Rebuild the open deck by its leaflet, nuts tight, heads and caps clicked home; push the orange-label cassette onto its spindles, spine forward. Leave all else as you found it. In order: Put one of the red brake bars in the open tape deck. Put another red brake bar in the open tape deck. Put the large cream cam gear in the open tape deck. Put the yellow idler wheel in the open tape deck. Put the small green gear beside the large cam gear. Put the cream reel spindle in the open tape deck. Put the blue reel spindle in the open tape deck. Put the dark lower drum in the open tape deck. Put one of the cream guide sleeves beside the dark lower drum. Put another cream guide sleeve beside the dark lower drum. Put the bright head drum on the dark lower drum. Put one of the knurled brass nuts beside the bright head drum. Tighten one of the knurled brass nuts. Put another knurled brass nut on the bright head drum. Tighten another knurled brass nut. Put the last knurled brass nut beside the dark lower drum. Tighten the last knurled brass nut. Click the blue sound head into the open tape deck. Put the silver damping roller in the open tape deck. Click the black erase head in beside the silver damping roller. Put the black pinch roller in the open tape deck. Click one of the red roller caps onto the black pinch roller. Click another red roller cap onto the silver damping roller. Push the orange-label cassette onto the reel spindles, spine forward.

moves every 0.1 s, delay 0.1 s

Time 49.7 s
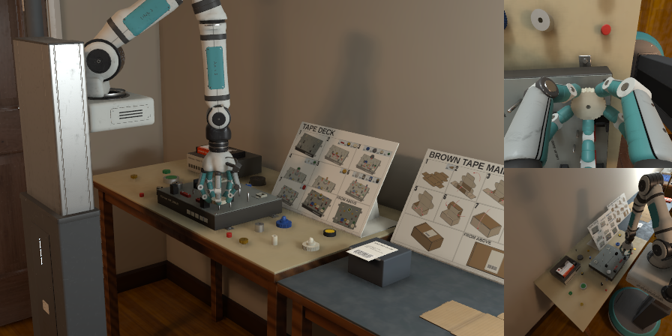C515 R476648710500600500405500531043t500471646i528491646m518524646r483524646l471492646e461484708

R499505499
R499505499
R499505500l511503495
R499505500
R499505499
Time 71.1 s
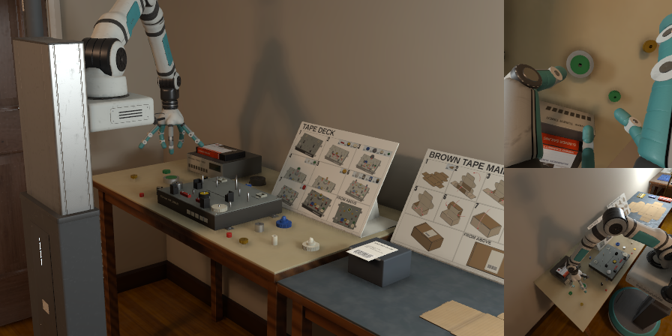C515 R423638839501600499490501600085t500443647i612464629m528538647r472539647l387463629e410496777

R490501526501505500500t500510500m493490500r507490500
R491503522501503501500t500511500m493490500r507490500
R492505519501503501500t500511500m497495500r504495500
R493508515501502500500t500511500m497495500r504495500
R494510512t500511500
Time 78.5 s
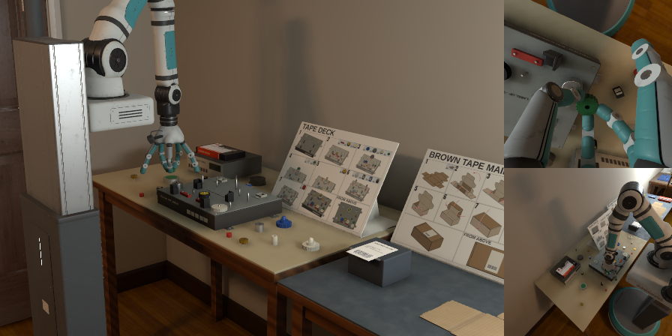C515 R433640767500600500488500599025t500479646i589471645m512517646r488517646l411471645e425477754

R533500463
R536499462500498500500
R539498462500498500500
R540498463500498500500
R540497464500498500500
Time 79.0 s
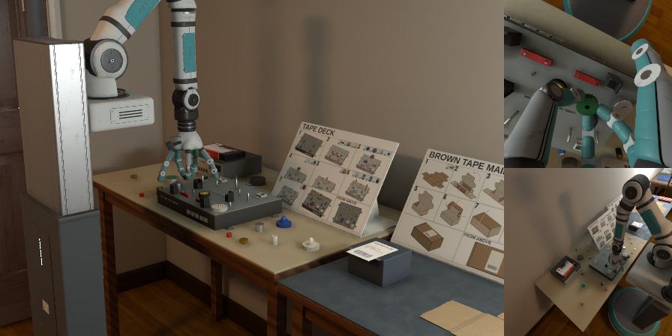C515 R451640747500600500485500599025t500479646i589471645m512517646r488517646l411471645e442477739

R539497463500498500500
R539498464
R537499465500499500500
R534501468500498500500
R528504472
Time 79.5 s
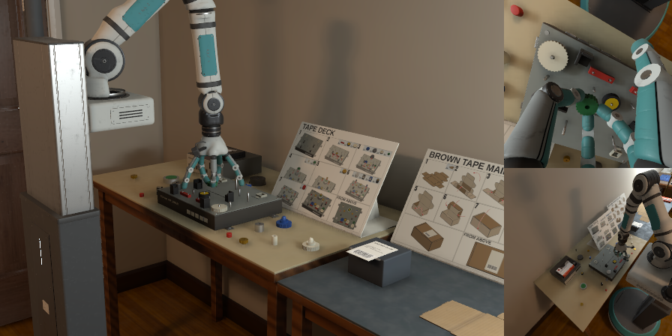C515 R472640727500600500481500598025t500479646i589471645m512517646r488517646l411471645e452478721

R522508477
R517511483499499499500
R511513489
R505512494
R501507497
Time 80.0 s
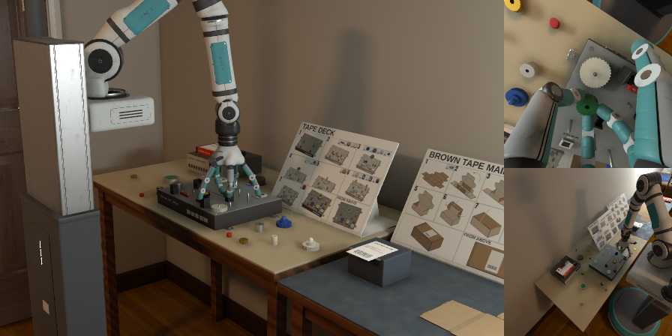C515 R483645716500600500479500598025t500479646i589471645m512517646r488517646l411471645e460484713

hold
R499499500
hold
hold
hold
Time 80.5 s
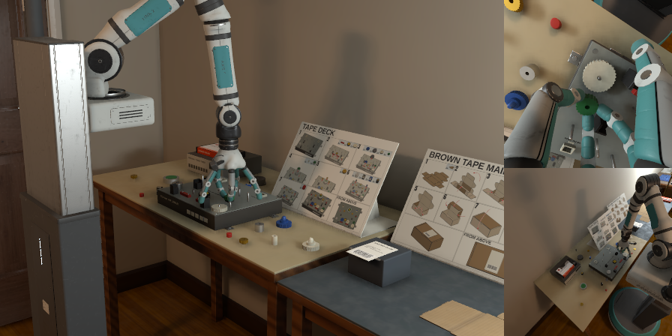C515 R484647716500600500479500598025t500479646i589471645m512517646r488517646l411471645e462485713

hold
R499500500
hold
R499499500
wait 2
R500500500
R501501500501500500500
R501502500
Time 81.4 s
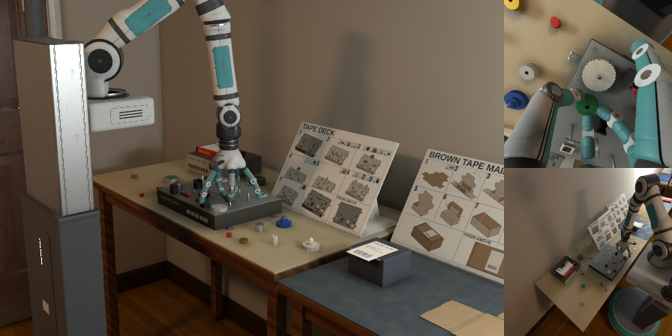C515 R484648716500600500479500598025t500479646i589471645m512517646r488517646l411471645e462485713

R500504500
R499505500
R499505500
R499505499
R499505499
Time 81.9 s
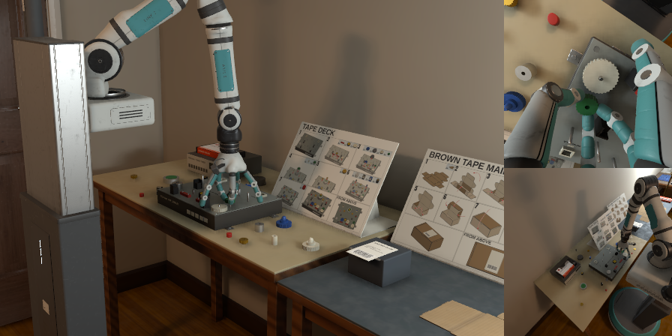C515 R484650716500600500479500598025t500479646i589471645m512517646r488517646l411471645e463488713

R499505500
R500505500
R499505499
R499505499
R499503500t499510495i500500499m493492494
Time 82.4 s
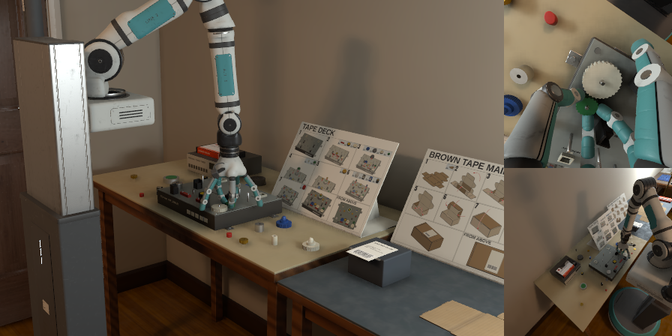C515 R484653716500600500479500598025t500479646i589471645m511517646r488517646l411471645e466490713

hold
R499499499
hold
hold
hold
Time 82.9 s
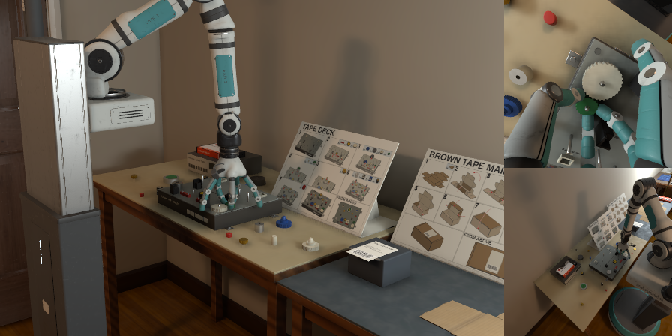C515 R484654716500600500479500598025t500479646i589471645m511517645r488517646l411471645e466491713

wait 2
R500500500t500505498m497496498r503495498
Rt500501500m500499500r500499500
Rt500499500m500501500r500501500
Rr500501500
Rt500499499m500501499r499501499
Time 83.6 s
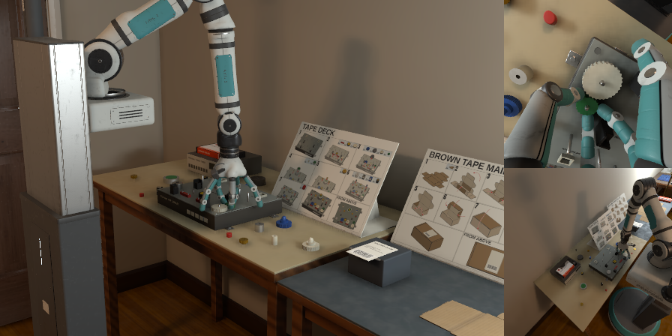C515 R484654716500600500479500598028t500478646i589471645m512518646r487518646l411471645e466491713

Rt500498500i502500499m501501500r499502500l498500499
Rt500498500m501502500r498502500
Rt500497501m501501500
R500496499r498502501
R501490497
R503487495i508497496l492497496
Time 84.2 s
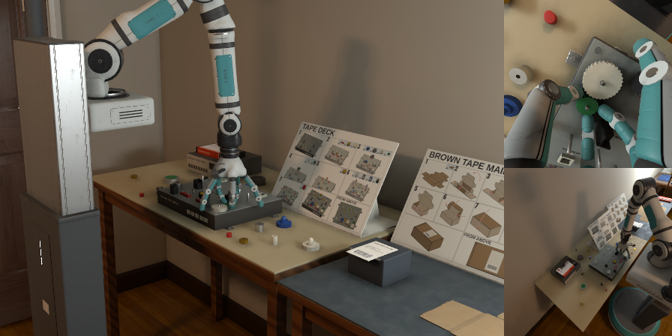C515 R484653716500600500479500598033t500475646i591471644m513519646r485520646l409471644e466491713

R507488493i514495492m501501501l485495491
R510490491i513495492l485495490
R511492489i511496492m501501501l488496491
R511494488i509497493m501501500l491497493
R511496488i507498494l494498495
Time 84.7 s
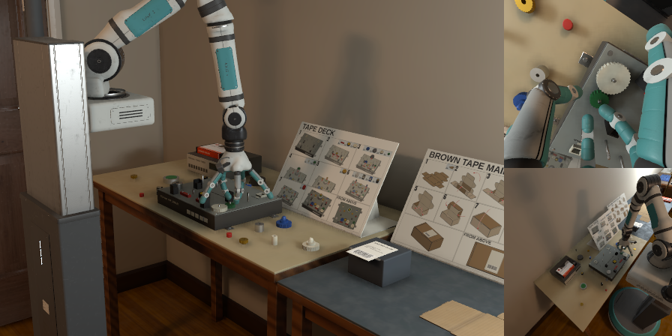C515 R489648712500600501479499598035t500474646i605466636m514520647r485521647l394466635e463486709

R513497487
R515498486i502499498
R517498484l498499498
R519499482i501500499
R519499481
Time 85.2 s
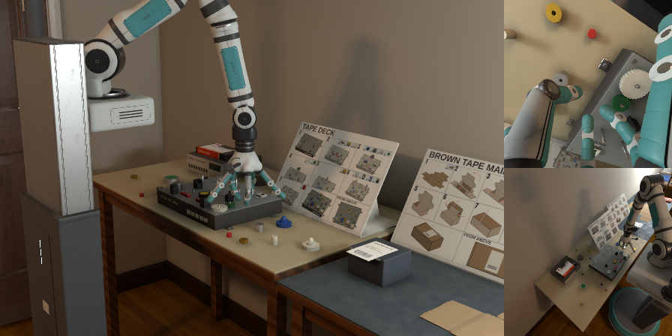C515 R497646705500600501479499598035t500474646i612463629m515521646r485521647l390464632e464487704

R516499483
R511499489
R504499495
hold
R499499500
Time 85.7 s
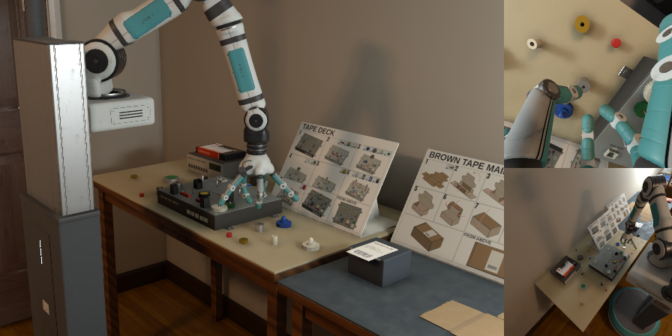C515 R505646698500600501479499598035t500474646i612464629m515521646r485521647l387463629e466490699

hold
Rt500497501i499500501m502503501r498503501l501501501
Rt500481505i493502506m511515505r489515505l507503506
Rt500459506i483505513m525533506r476534505l517505512
Rt500447500i477507515m532544500r468544500l522507513
Rt500456495i479507512m528538495r473538495l518505509
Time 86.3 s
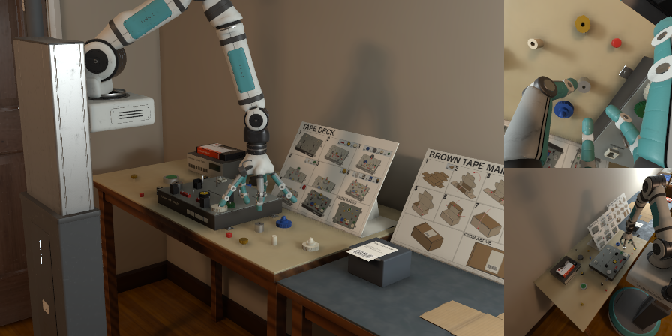C515 R505646698500600500479500598072t500455652i606465635m525535652r474535652l397467638e466490699

Rt500474494
Rm507510496l503501501
hold
hold
R502495497t500504500i498501500m499499500r500499500l502501500
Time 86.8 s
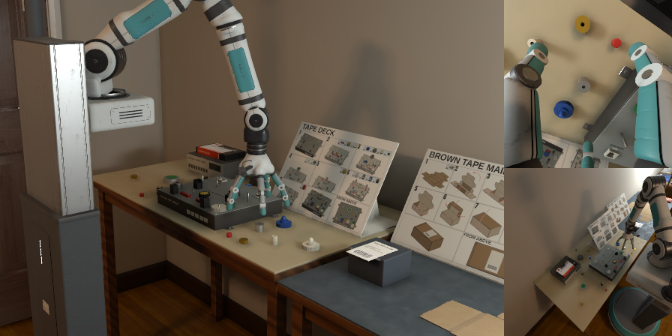C515 R505646698500600500479500598158t500410647i586472646m553573647r448572647l414472647e466490699

R506491493t500510500i495502500m497496500r502496500l505502500
R509492490t500512500i492502500m495494500r504494500l508503500
R512494488t500510500i491503500m495492500r506492500l509503500
R517496484t500507500i490503500m494492500r506492500l509503500
R520497481t500505500i490503500m494491500r506492500l510503500
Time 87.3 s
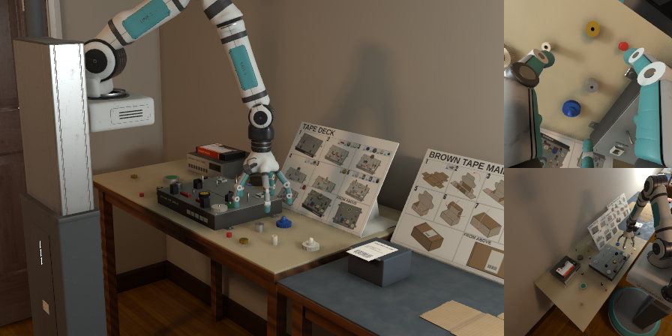C515 R509643694500600501479499598144t500422647i577475647m548566647r452566647l423475647e465489697

R525498476t500504499i490503499m494491499r506492499l510503499
R529499473t500504500i490503500m494491500r506492500l510503500
R532499470t500506500i490504500m494492500r506492500l510503500
R533499468t500507500i489504500m493491500r507491500l510503500
R532499470t500508500i489504500m493491500r507491500l511504500
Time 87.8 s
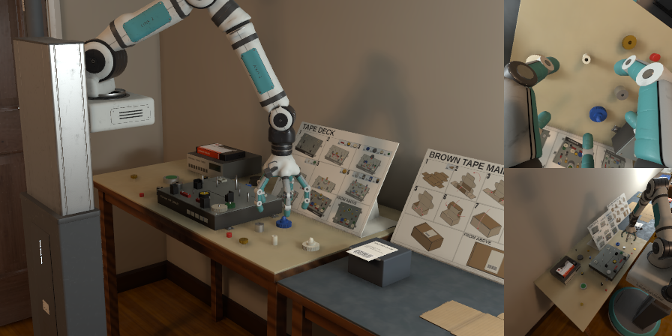C515 R524643681500600501479499598118t500430647i562480647m539553647r461554647l438480647e468495690

R528499474t500508500i489503500m493491500r507491500l511504500
R524499478t500508500i489503500m493491500r506491500l511504500
R520498481t500508500i489504500m493491500r507491500l511504500
R515498485t500508500i489504500m493490500r507491500l511503500
R510499490t500509500i489504500m493490500r507490500l511503500
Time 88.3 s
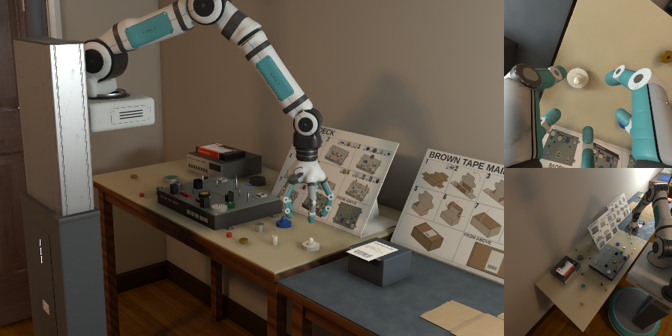C515 R540643666499600501479499598088t500443647i546485647m528540647r471540647l453485647e472505683

R505499495t500510500i489503500m493490500r507490500l512504500
R500499498t500511500i489503500m493490500r507490500l512504500
Rt500511500i488504500m493490500r507490500l512504500
Rt500511500i488504500m493490500r507490500l511504500
Rt500511500i488504500m493490500r507490500l511504500
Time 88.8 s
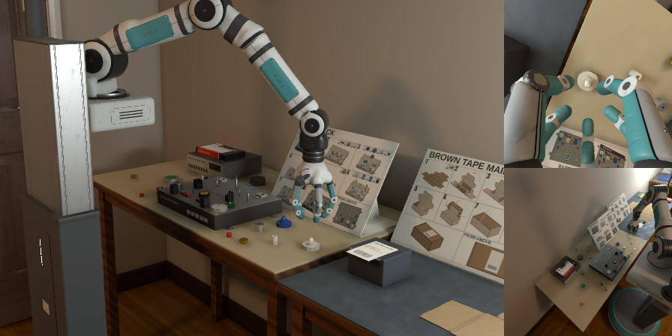C515 R543643663500600501479499598054t500458647i530490647m518525647r481526647l470490647e473508682

Rt500511499i495502499m496495499r504495499l506502499
Rt500511499i495502499m497496499r504495499l505502499
R498498501t500511500i498501500
Rt500501500i497501499m498497499r502497499l504501499
R499499501t500504498i491503496m494492496r506492496l510503496
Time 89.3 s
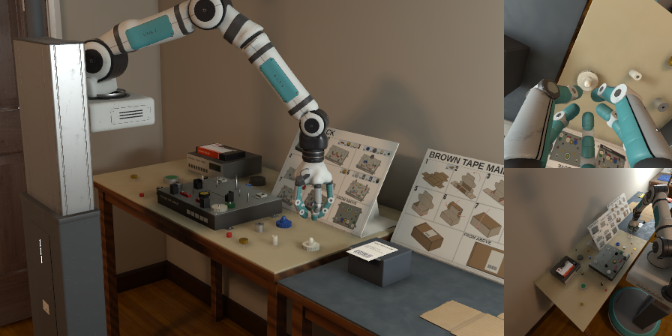C515 R543643664500600500479499598027t500476646i519494646m512516646r488516647l481494646e473507682

Rt500502500i499500500m500500501r500499500l501500500
Rt500504500i502499501m501502501r499501501l498499501
R498501500t500503501
R498510500t500502499i497501499m498497498r502498499l503501499
R499520500t500499500i501500500m501500500r499501500l499500500
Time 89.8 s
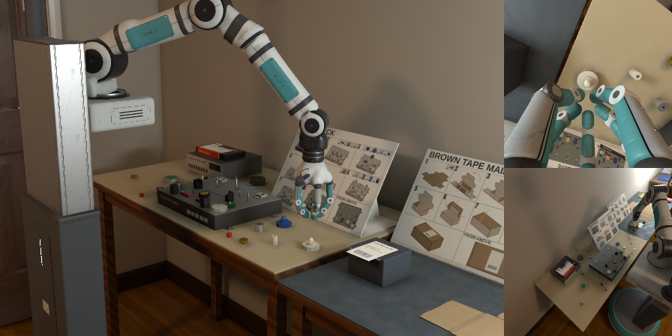C515 R543643664500600500479500598021t500480646i517494646m510515646r489514646l483495646e473508682

R499527501t500500501m501501501
R499528501i502499501
R498526500l499499501
R498521500t500501500
R498516500
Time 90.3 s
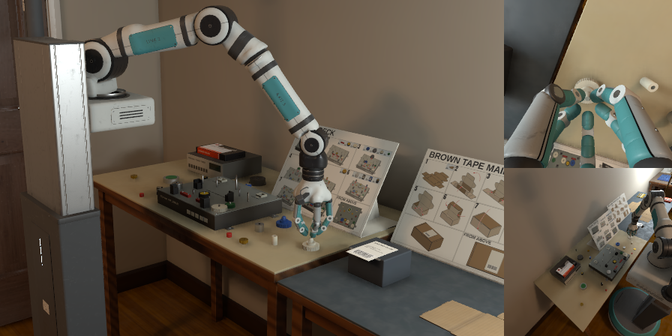C515 R543657664500600501479499598022t500480647i518494646m511515647r489515646l482494646e477518681

R499510500
R499505500
hold
hold
Rt500501500m499499500
Rt500505500i496501500m497496500r502498501
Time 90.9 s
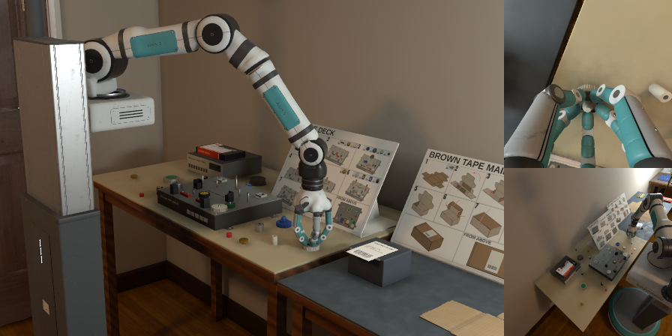C515 R543663664500600500479500598022t500481647i518494646m511515647r489515646l483494646e478523681

Rt500506499i496502500r503497500
Rt500501499i495502500m500500499r500501500
Rt500504497i496502497m496495496r503496497l505502498
Rt500506496i493502495m494492494r505493495l508503496
Rt500506497m494493496
R498500501m496494497
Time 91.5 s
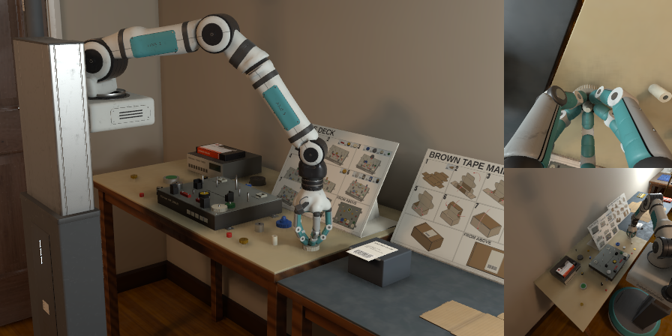C515 R543662664500600500479500598016t500485646i515496646m509513646r490514646l484494646e478523681

Rt500503499i495502497m495494497
Rt500504498i494502497m495493496r504495497l507503496
Rt500505498i492502496m494493495r505494496l508503496
Rt500506497i491503495m493492494r506493495l510504495
R498495500i490503494m493491493r506492494l511504494
R498486500t500507496i489504493m492490492r507491493l512505493
R499475500
R499468501
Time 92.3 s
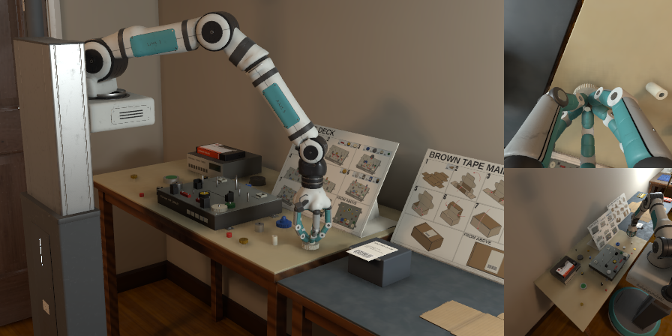C515 R542660664500600500479499598012t500488645i513496645m509511646r491512645l485495646e477520681

R497468502
R496472503
R494476505
R491478507
R488481509
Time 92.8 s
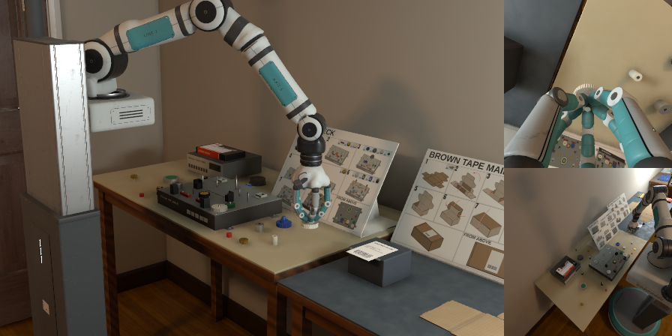C515 R541645665500600500479500598012t500488645i513496645m509511646r491512645l485495646e473508682

R486484511
R484487513
R482490515
R479493518
R475496521
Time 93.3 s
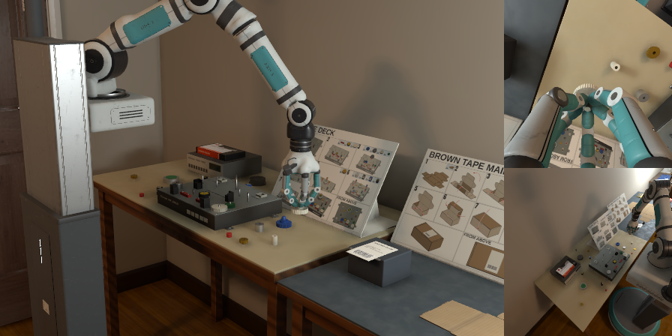C515 R534637672500600500479500598012t500488645i513496645m509511646r491512645l485495646e469497686

R469498527
R464498532
R461498534
R459499535
R458499536
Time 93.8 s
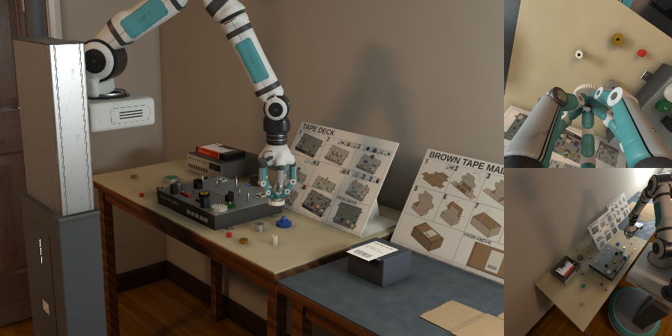C515 R517636687500600500479500598012t500488645i513496645m509511646r491512645l485495646e463487694

R458499536
R459499536
R459499535
R459499535
R459500535
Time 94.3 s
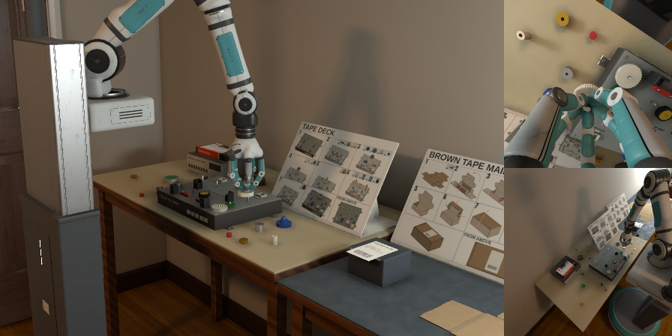C515 R494636707500600500479500598012t500488645i513496645m509511646r491512645l485495646e456479705

R462500532
R466500529
R471501525
R475504521
R480507517
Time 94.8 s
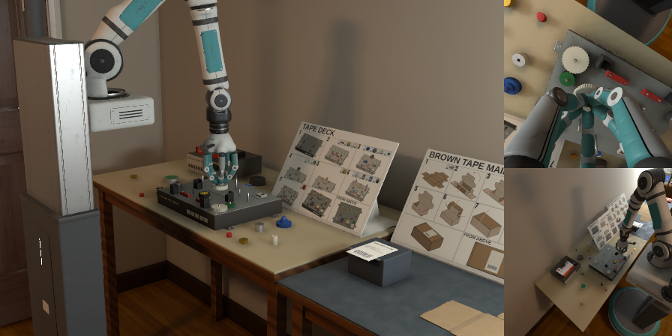C515 R475637725500600500479500598012t500488645i513496645m509511646r491512645l485495646e451475718

R484509513
R489510508
R494512504
R497509502
hold
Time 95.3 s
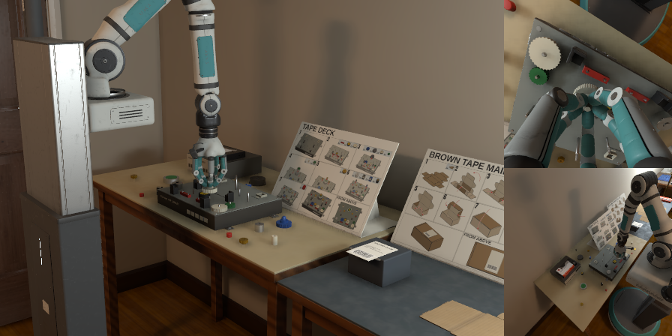C515 R467642731500600500479500598012t500488645i513496645m509511646r491512645l485495646e452479725

hold
hold
hold
R500500499
R501500498
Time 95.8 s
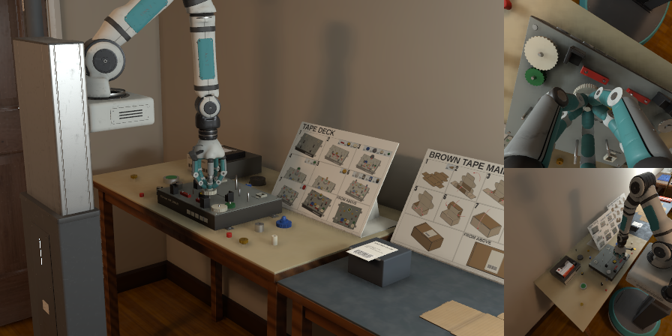C515 R467643732500600500479500598012t500488645i513496645m509511646r491512645l485495646e453480726

hold
hold
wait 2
R499501500
R499502500
R499503499
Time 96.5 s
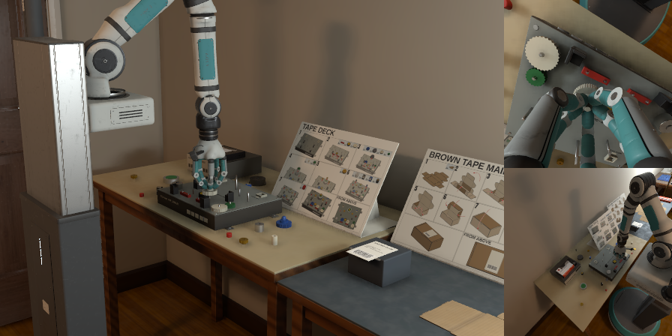C515 R467644731500600500479500598012t500488645i513496645m509511646r491512645l485495646e454480726

R499504499
R499505499
R499505499
R499505499
R500505499
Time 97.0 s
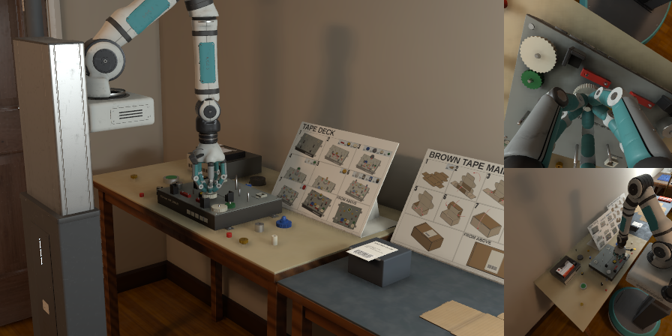C515 R467646731500600500479500598011t500488645i513495645m509511646r491512645l485495646e456483727

R500505499
R499505499
R499505499
R500504499
hold
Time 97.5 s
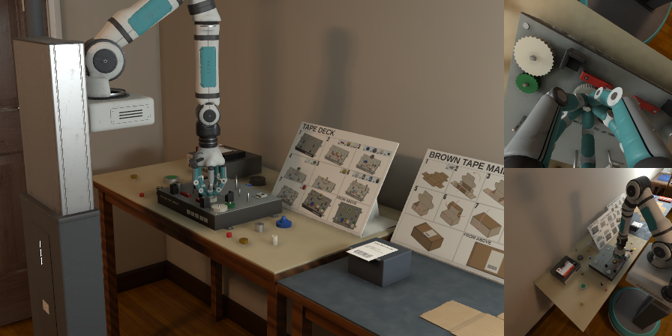C515 R467650731500600500479500598011t500488645i513495645m509511645r491512645l485495646e458486728

hold
R500499499500500500500
hold
hold
hold
Rm491489492
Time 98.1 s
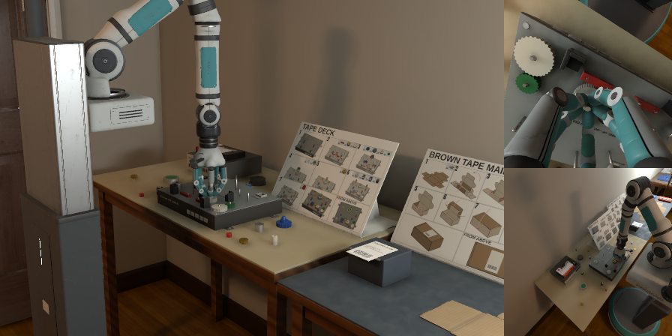C515 R467650731500600500479500598012t500488645i513495645m509511645r491512645l485495645e458486727

R499500500t500506497i490504494m492491494r506492495l511504494
R499501500t500500499i496502497m496497497r502497498l505502497
Rt500495501i503500500m501503500r499502501l499500500
Rt500494502i505499502m502504501r497503502l497499501
Rt500494502i505499502m502505502r497504502l496499501
Rt500495502i505499502m502505502l495499502
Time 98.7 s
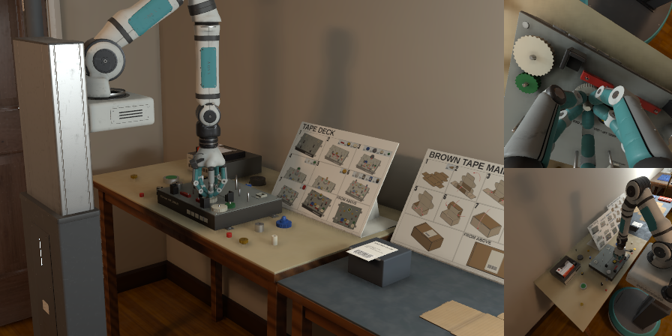C515 R467650731500600500479500598018t500483646i516495646m510513645r490514646l485494645e458486728

R499496498t500498501i502500501m501502501r499501501
R501490497t500501500l496500502
R504487494i499500500m500499500l499500501
R507487492l501500500
R510490489
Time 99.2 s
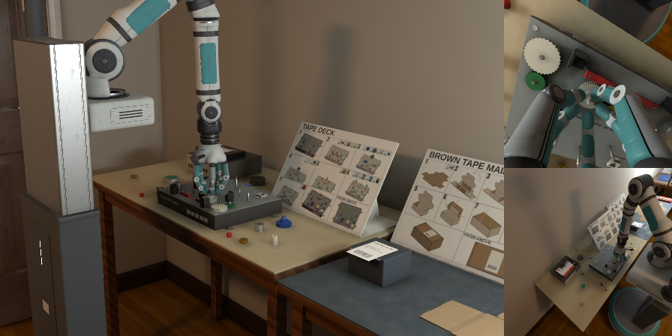C515 R469646730500600500479500598022t500481647i519494647m511516647r488515647l480494647e456483726

R513492486
R515494484
R518496482
R519498481
R520499482
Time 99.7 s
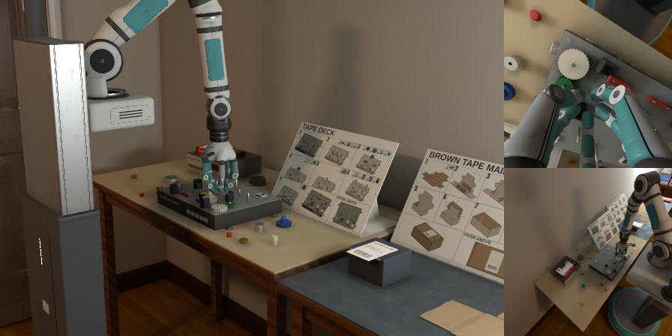C515 R477643722500600500479500598022t500481647i518494647m511515647r489515647l481494647e456480718

R520499484
R521500486
R522500488
R524499489
R525499491
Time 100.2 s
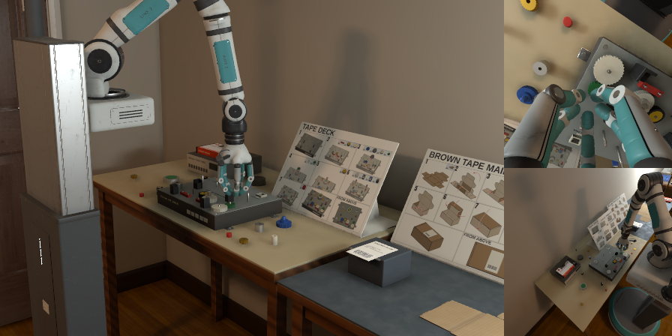C515 R489643714500600500479500598022t500481647i518494647m511515647r489515647l481494647e459483711

R526499492
R529499494
R532499495
R535499496
R538499496
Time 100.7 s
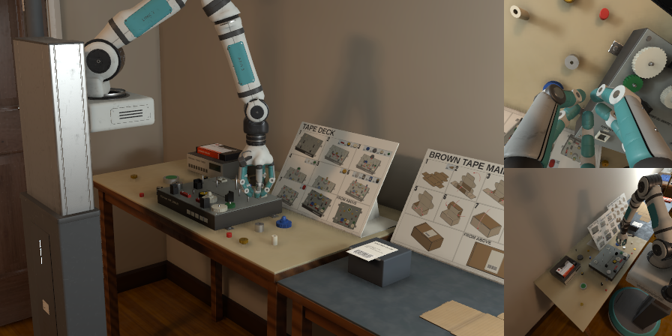C515 R506643711500600500479500598022t500481647i518494647m511515647r489515647l482494647e463487708

R536499496
R531499497
R525499497
R519499498
R511499499
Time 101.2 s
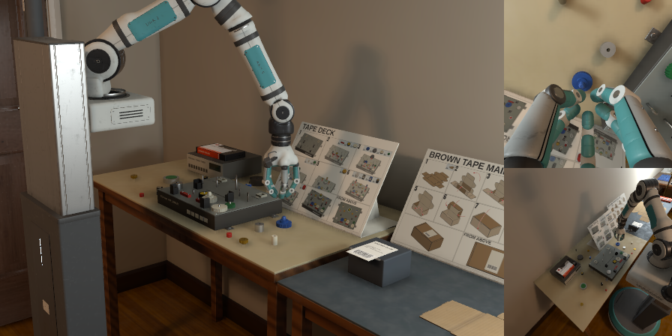C515 R524643709500600500479500598022t500481647i518494647m511515647r489515647l482494647e468494706

R504499500
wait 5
R498499500
hold
hold
R499501500
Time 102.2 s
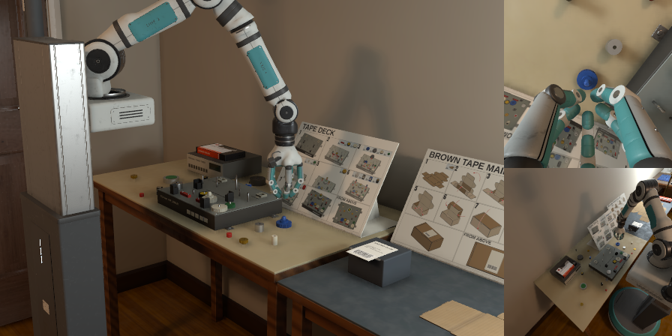C515 R526643709500600500479500598022t500481647i518494647m511515647r489515647l482494647e469495706

R499509500
R499518499
R500525499
R499529499
R499528500
